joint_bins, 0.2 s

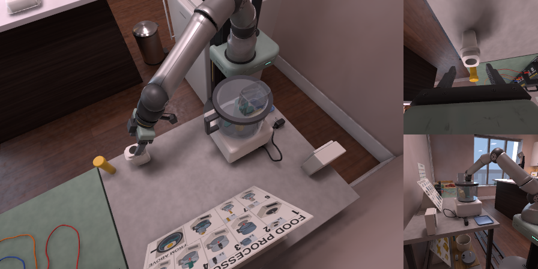R joints 46 42 -23 77 -8 36 44, 333 -653 136, -7 -55 -83, 99 -14 1, 72. Torso joints 415. Base. Camera 736 -564 747, -45 19 -87, 48 88 -6

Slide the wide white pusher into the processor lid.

131 133 131 128 127 121 122 166 128 128 128 128
